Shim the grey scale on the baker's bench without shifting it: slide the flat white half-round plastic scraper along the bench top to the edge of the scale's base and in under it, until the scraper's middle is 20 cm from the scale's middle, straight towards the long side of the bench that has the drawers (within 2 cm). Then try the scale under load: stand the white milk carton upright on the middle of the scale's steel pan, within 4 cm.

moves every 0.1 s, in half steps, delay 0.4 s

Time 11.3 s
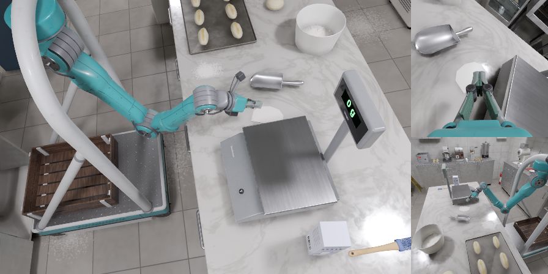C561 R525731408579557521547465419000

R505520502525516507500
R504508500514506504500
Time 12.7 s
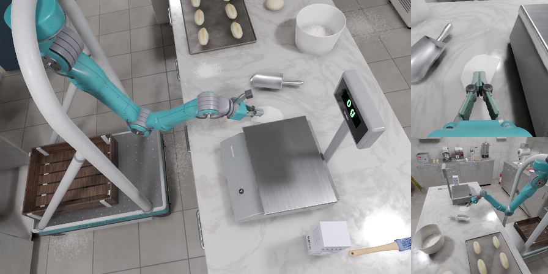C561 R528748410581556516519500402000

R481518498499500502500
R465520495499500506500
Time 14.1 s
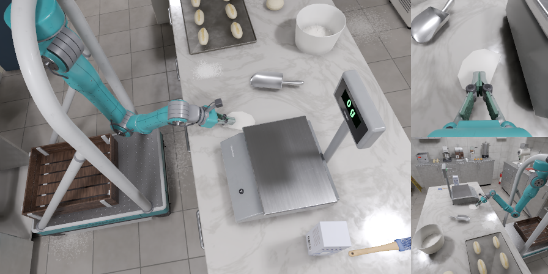C561 R496751404578561514518500402000

R433518474499500513500
R439518470499500513500
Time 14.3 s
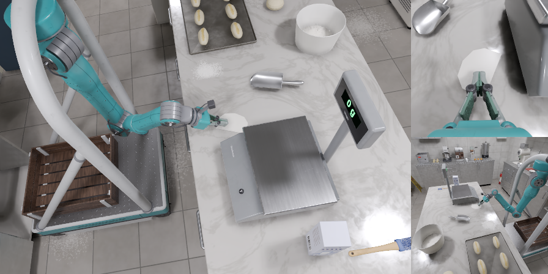C561 R489751403577563514519499402000

R451516471500500511500
R464516477500502511500
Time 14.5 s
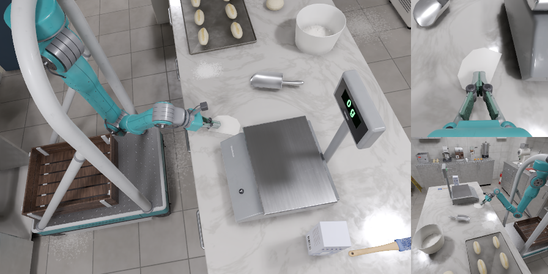C561 R482751400575564514519499402000

R480516486
hold
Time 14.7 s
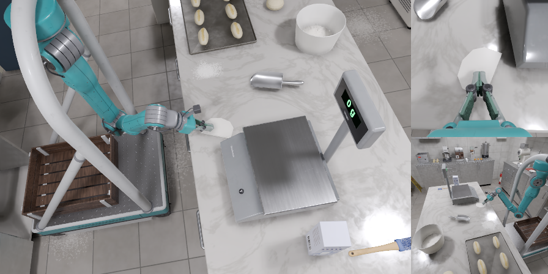C561 R475751397574566514519499402000

hold
R485514484
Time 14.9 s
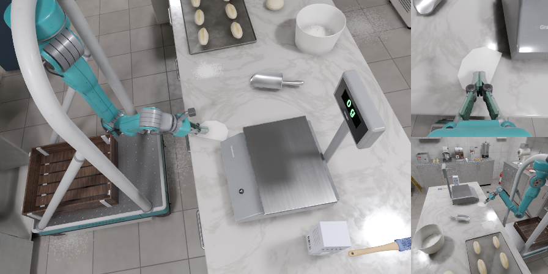C561 R472751395573567514519500402000

R476514471
R475514458
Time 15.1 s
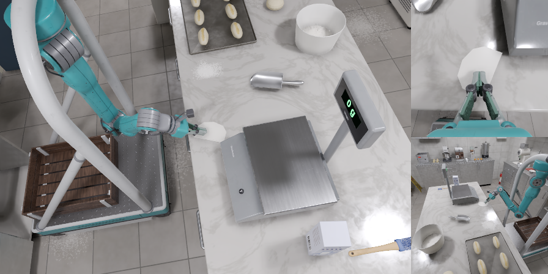C561 R471751395572568514518500402000

R476512447
R481512439
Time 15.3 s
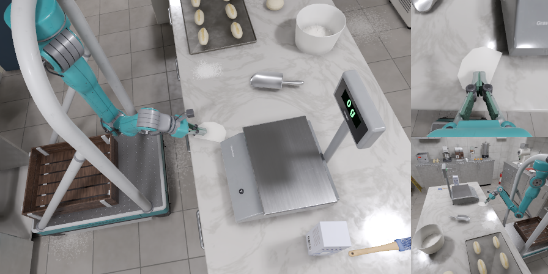C561 R470751393572568513518500402000

R488510433
R498510431
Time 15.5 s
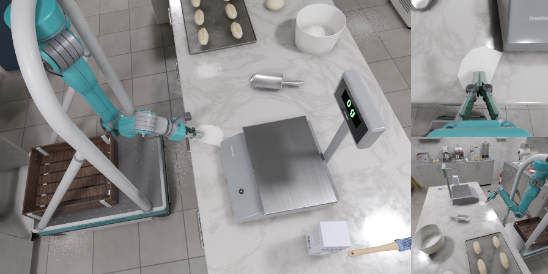C561 R467751388572568514519500402000

R505510430
R507508431498500504500
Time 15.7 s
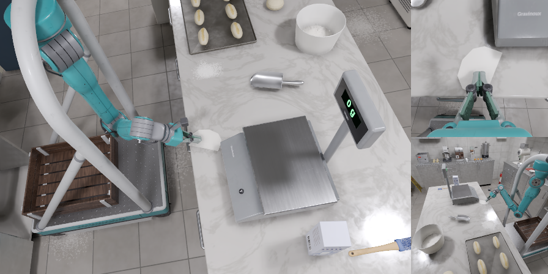C561 R465751383572568514519500402000

R511508432
R514508434498502504500
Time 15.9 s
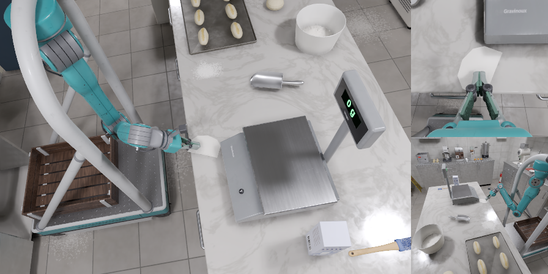C561 R465751376571569514519500402000

R518508436
R521508435498502504500
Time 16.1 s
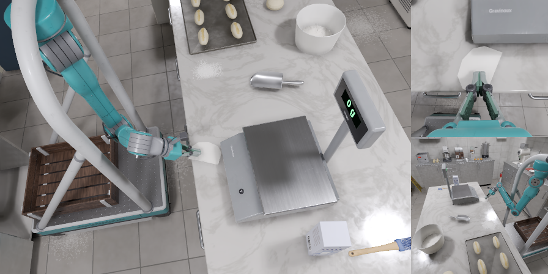C561 R466751369571569514519500402000

R524508436
R528508442500500504500
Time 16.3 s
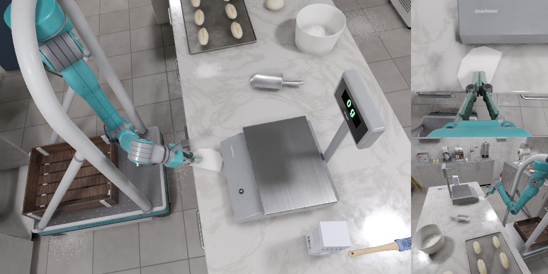C561 R468751362571570514519500402000

R528510449
R526510457
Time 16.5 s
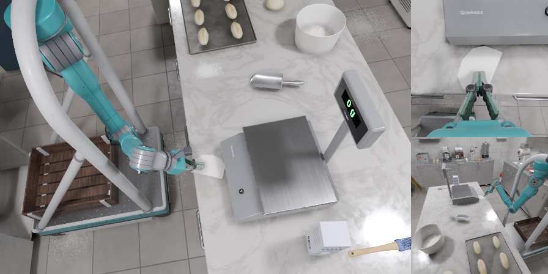C561 R471751353570570513519500402000

R523510464499502502500
R522512470
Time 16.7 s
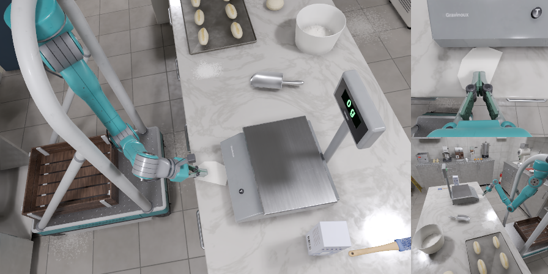C561 R474751349569571514519500402000

R520514476
R513514486
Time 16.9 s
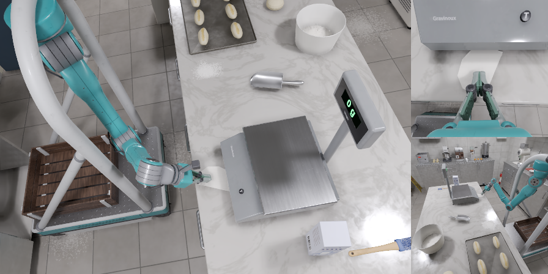C561 R477751344569571514519501402000

R505514494
hold
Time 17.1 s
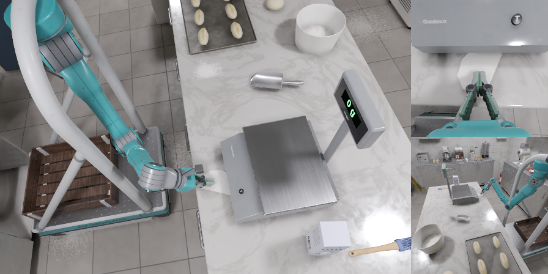C561 R479751341569571514519500402000

hold
R499494497
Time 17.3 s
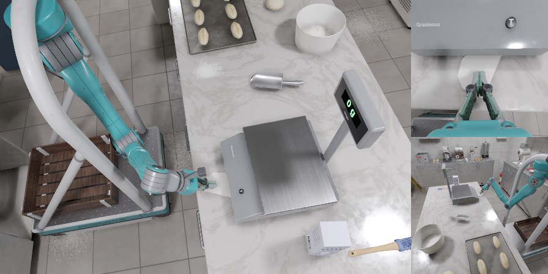C561 R480751339569571514519500402000

R500472496498502504500
R511438490497504503500
R527418479493508501500
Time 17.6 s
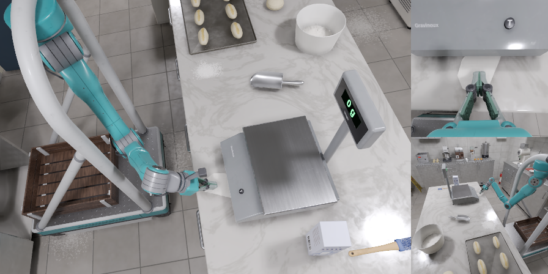C561 R480751339569571514519500402000

R548422467491512500500
R565434457491514500518
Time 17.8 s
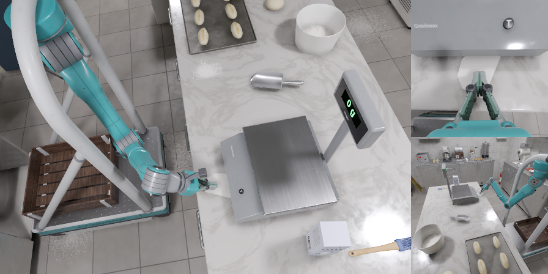C561 R481748339568572513518500402000

R571442449494510495500
R573446445497506492538
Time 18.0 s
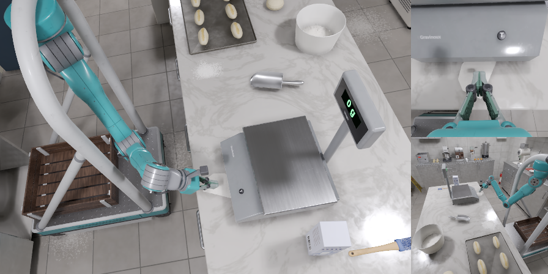C561 R484740336568573509515498401000

R572450443501504487500
R573452441503502484540
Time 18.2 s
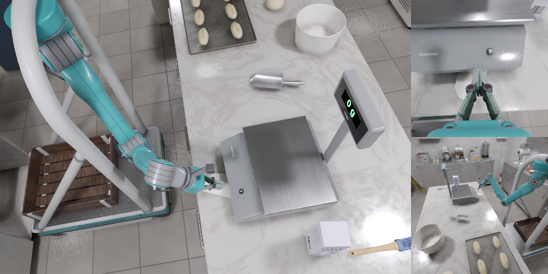C561 R493731330569573502510494401000

R573456436506500483540
R571458435506500481540
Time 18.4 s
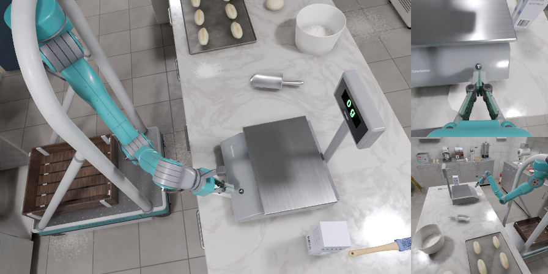C561 R499727326570571501508494401000

R571460435505500478530
R573462434504502477532
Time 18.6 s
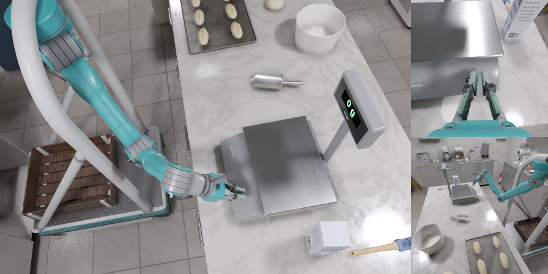C561 R508722319574567502507495400027

R575464435503504479500
R576466438500506480500
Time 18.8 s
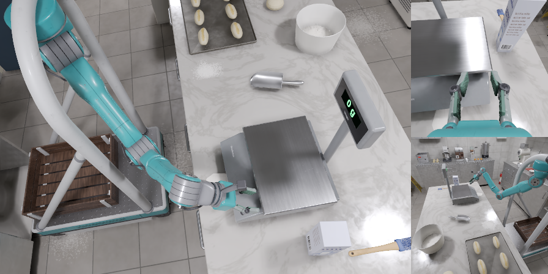C561 R516718312578563504507497400064

R576468442501508478500
R571472449501508478500
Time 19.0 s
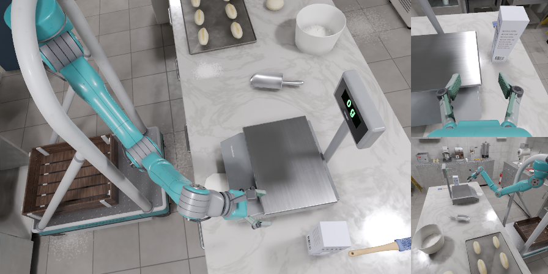C561 R525714305583556505507499400084

R556478459500506480500
R537482473500506485500
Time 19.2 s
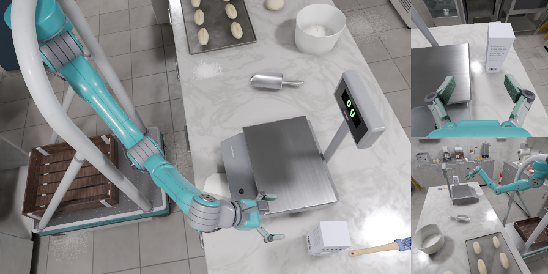C561 R534711298586551504506499400096

R516490485
hold
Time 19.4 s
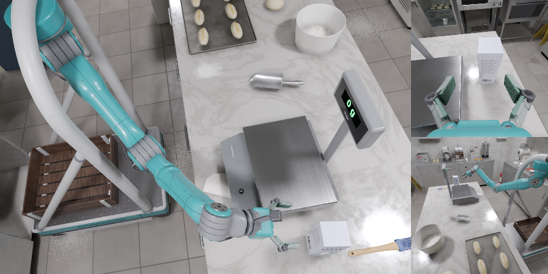C561 R542708292590544503503500400096

R497498501
hold
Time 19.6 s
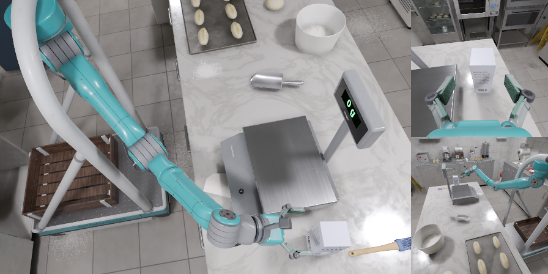C561 R548706289592538501501500400096

hold
hold
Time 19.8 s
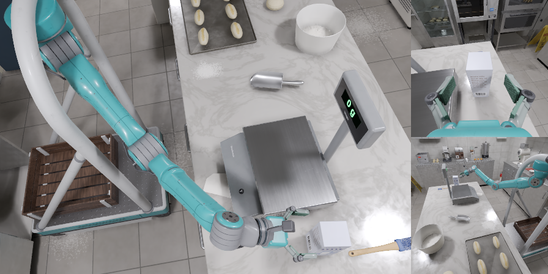C561 R548706288593538501501500400096

R498496504
R498494505
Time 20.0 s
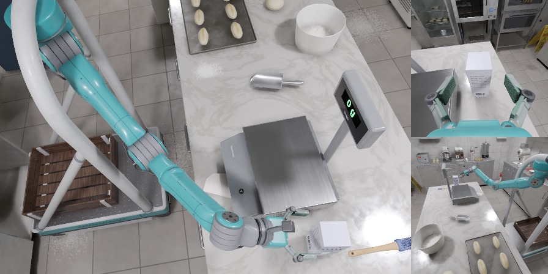C561 R548706288593538501501500400096

hold
hold
hold
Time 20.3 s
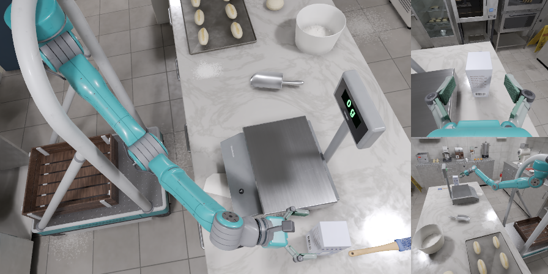C561 R548706288593538501501500400096

R513502501
R530510501501500503500
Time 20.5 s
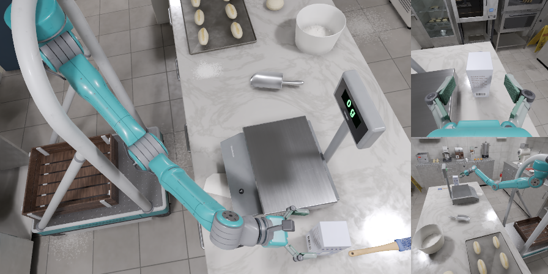C561 R548706289593538501501500400096

R545516503500502504500
R550518501498502504490
R546518501499502502500
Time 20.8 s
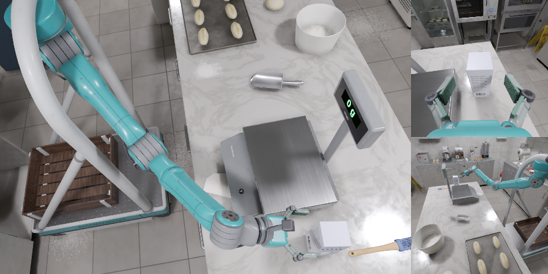C561 R550707289592538501501500400096

R537512501499502502481
R529510500
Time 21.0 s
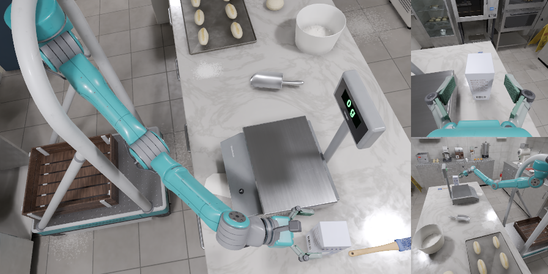C561 R554708289592539500500500400096

R523506502
R512504503
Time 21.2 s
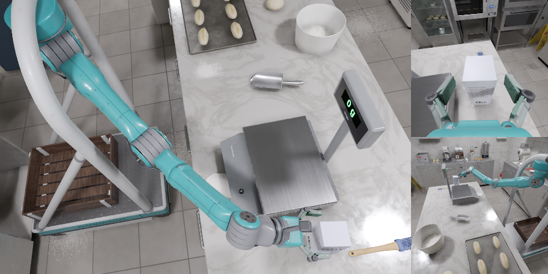C561 R560711289592540500500500400096

hold
hold
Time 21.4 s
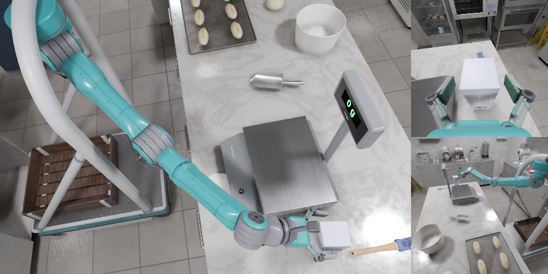C561 R563712289591541500500500400091

R497494501500500500480
hold
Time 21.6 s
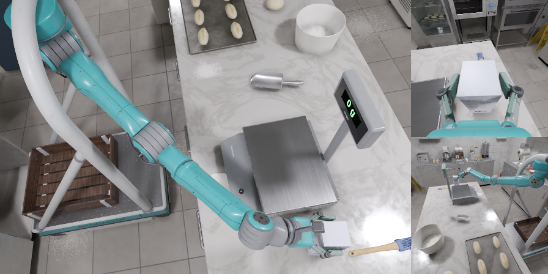C561 R565714289591541500500500400077

hold
hold
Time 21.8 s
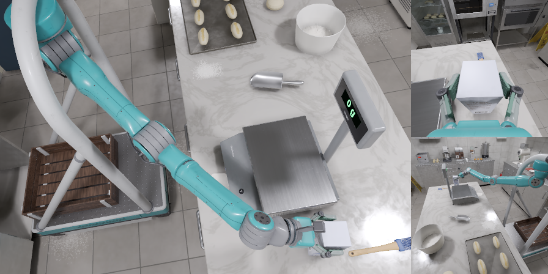C561 R565714289591541499499500400077

hold
R497496503500500500493
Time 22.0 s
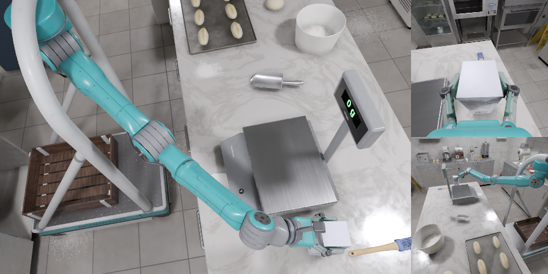C561 R565713289591541500500500400063

R497496501500500500504
hold
